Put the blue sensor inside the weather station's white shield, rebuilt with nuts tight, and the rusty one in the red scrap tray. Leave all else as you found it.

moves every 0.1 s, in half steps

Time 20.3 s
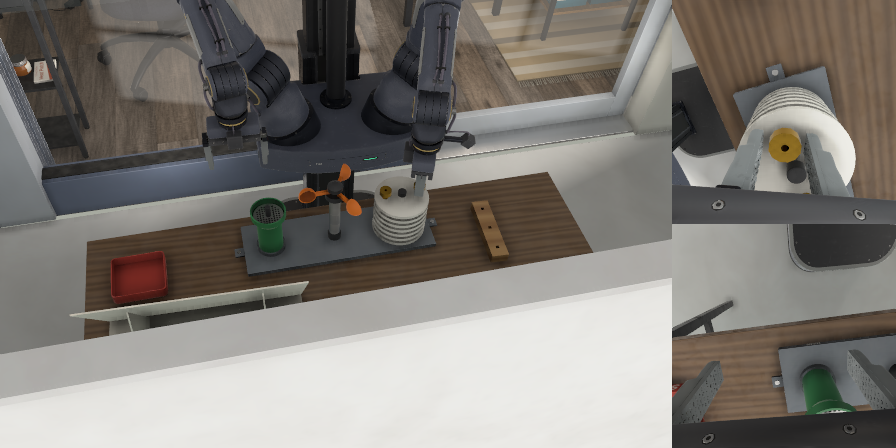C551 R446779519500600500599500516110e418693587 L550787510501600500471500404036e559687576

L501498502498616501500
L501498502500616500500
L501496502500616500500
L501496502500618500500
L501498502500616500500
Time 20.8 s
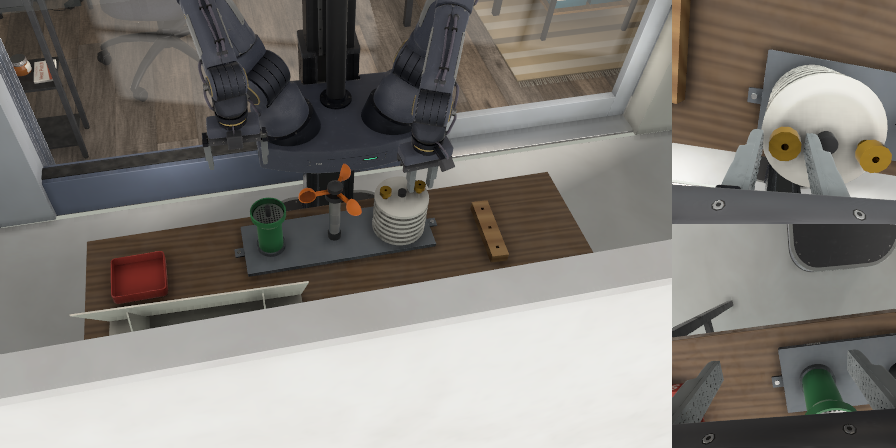C551 R446779519500600500599500516110e418693587 L550787509500600500402500482036e567688575

L501498502500616500500
L501498502500618500500
L499498503498616501500
L501498502498616501500
L501496504499616498500
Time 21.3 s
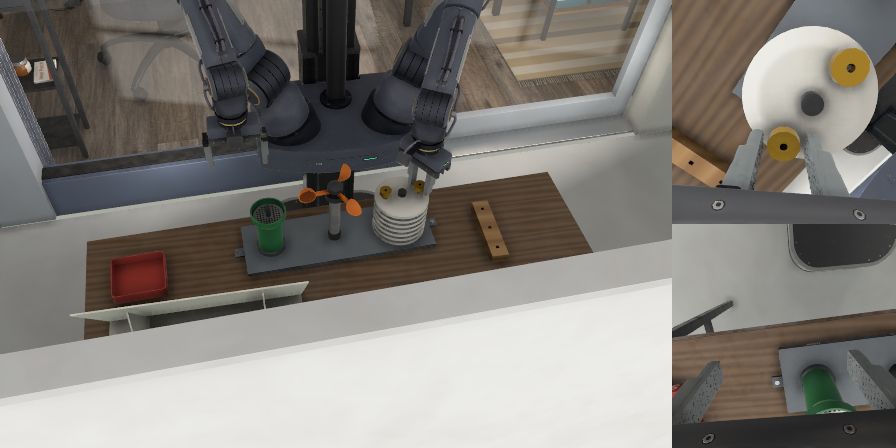C551 R446779519500600500599500516110e418693587 L550787509500600500439500579036e573690574

L501496502499618498500
L501498502500616500500
L501498502500618500500
L501498502500618500500
L499498503500618500500
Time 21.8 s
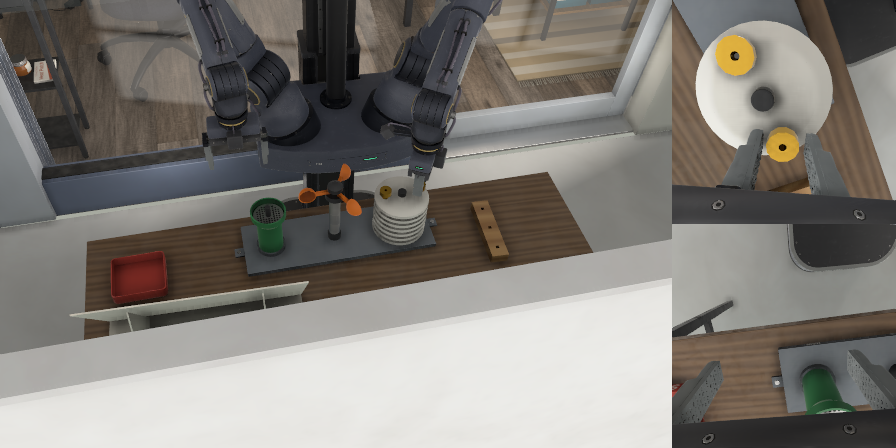C551 R446779519500600500599500516110e418693587 L550787509500600501543499590036e578691573

L501498502498620501500
L501498502498616501500e510504499
L501496502500618500500
L499496503500618500500
L501498502498616501500
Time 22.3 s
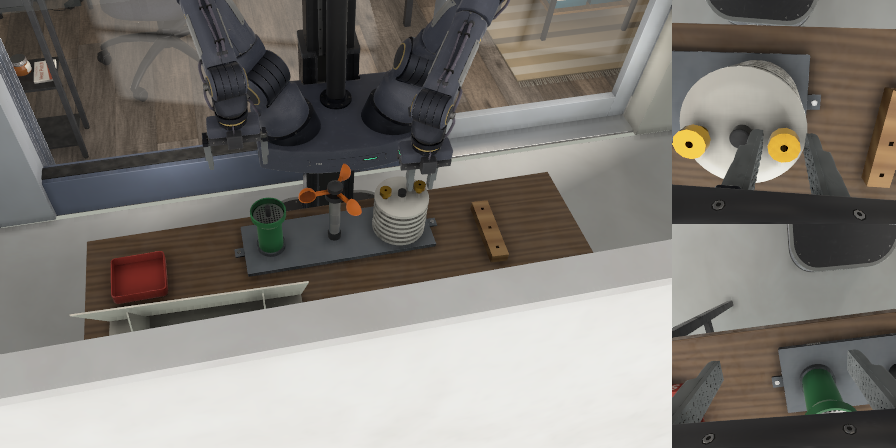C551 R446779519500600500599500516110e418693587 L549787509500600500600500503036e582693572

L501498504498610501480
L501498504500574500500e523512492
L501498502500534500500e525514491
hold
hold
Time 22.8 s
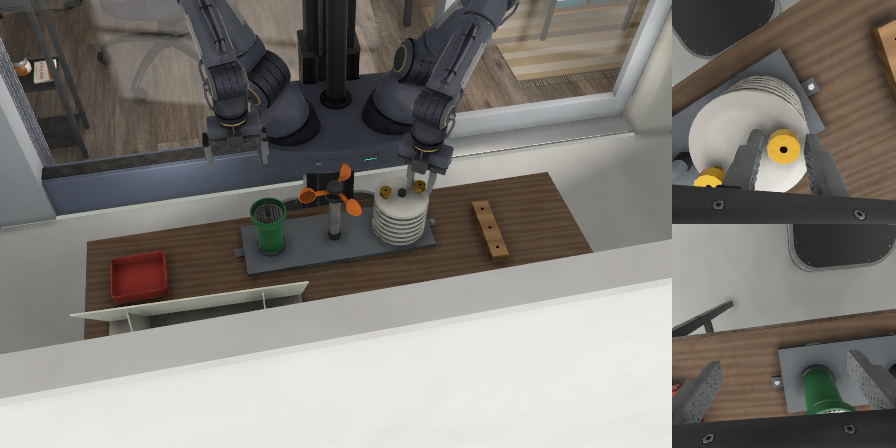C551 R446779519500600500599500516110e418693587 L550787509500600500591500458036e587696570

hold
hold
hold
hold
hold
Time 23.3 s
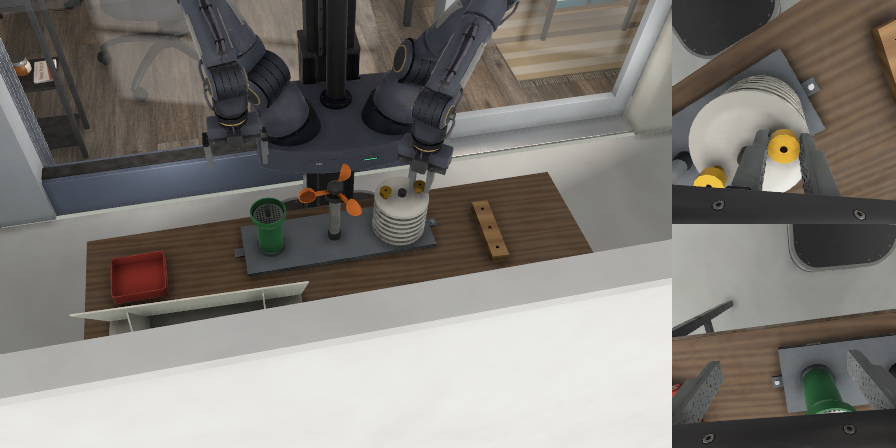C551 R446779519500600500599500516110e418693587 L550787509500600500591500459026e587696570

L501496502500452500500
L501496502500402500500
L501496502500382500500
L501496502500384500500
L501496502500382500500
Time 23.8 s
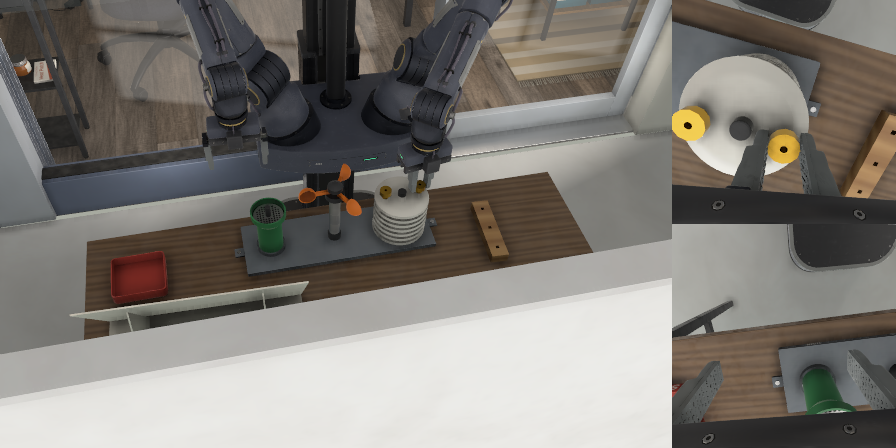C551 R446779519500600500599500516110e418693587 L549787510500600500589500546026e583694571

L503496501500382500500
L503496501500382500500
L503496503500382500500
L503496503500384500500
L503496503500384500500
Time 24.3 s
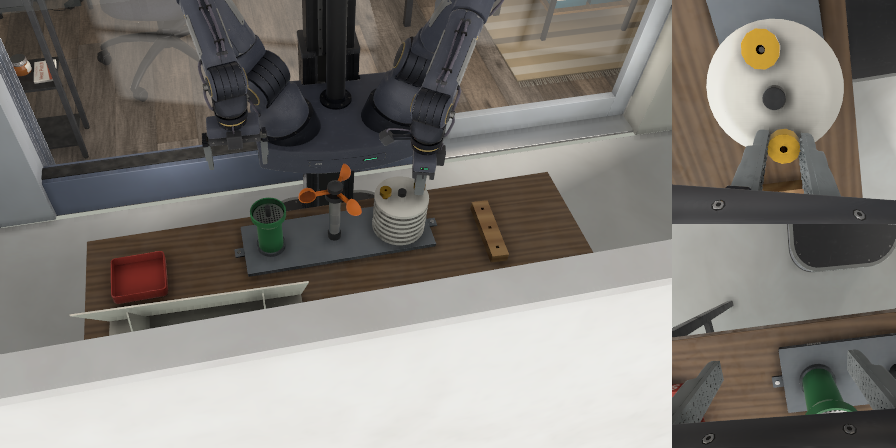C551 R446779519500600500599500516110e418693587 L549787509500600500510500600026e579692573

L503496503502384499500
L501496504501380502500
L501496504501384502500
L501496504501384502500
L502496506503384501500
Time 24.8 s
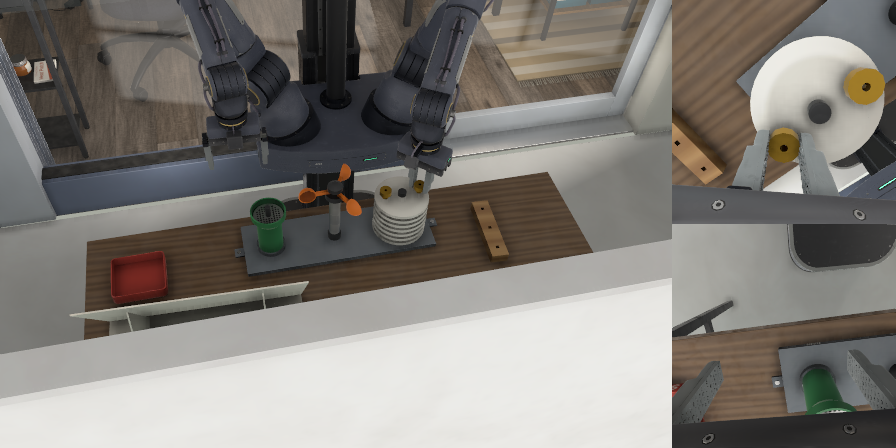C551 R446779519500600500599500516110e418693587 L549787509501600499410501544025e574690574

L502496506503382501500
L502496506501384502500
L501496504501382502500
L501496504501384502500
L501496504501384502500
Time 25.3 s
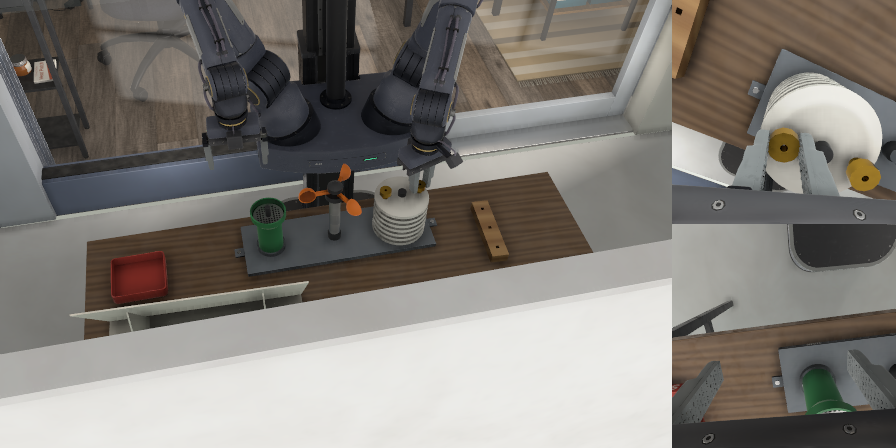C551 R446779519500600500599500516110e418693588 L550787509501600500419501441025e569689574

L501496504501384502500
L501496504501382502500
L501496504501384502500
L501496504501382502500e468494505
L501496504501382502500
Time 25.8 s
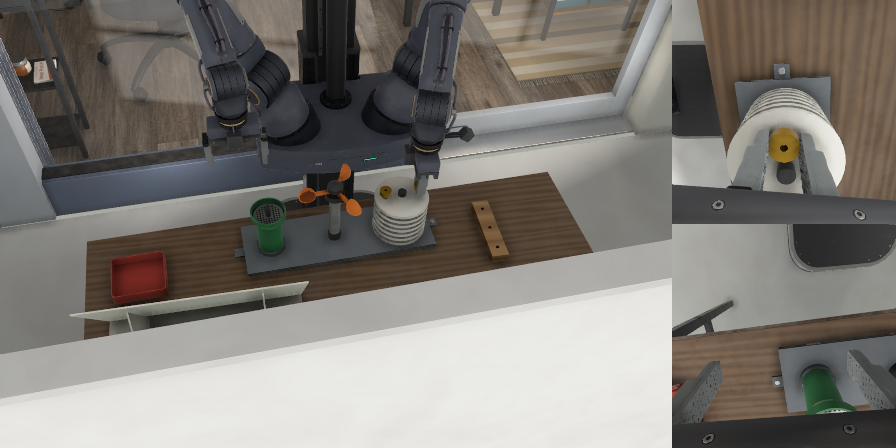C551 R446779519500600500599500516110e418693587 L550787509500600500516500401025e563688575

L501496504501382502500
L501496504500382500500
L501496504500384500500
L501498504501382502500e455500503
L501498504500390500511e425504503
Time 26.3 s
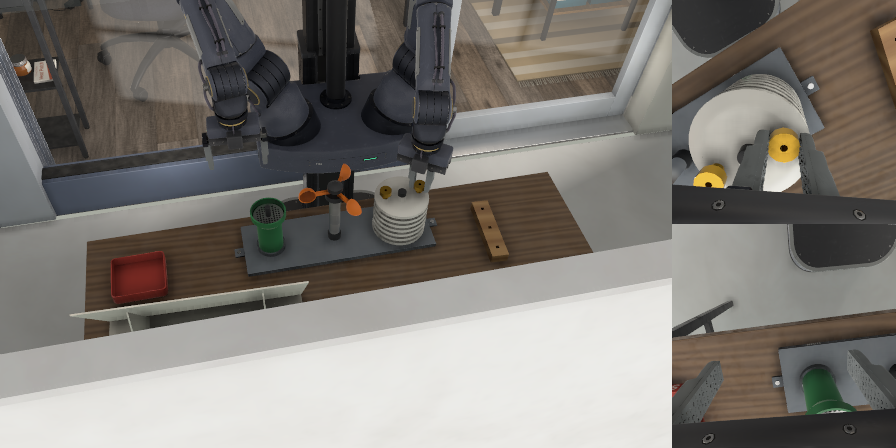C551 R446779519500600500599500516110e418693587 L550787509500600500595500470025e553687576

L501498504500428500500e429506502
L501496502500470500500
hold
hold
hold
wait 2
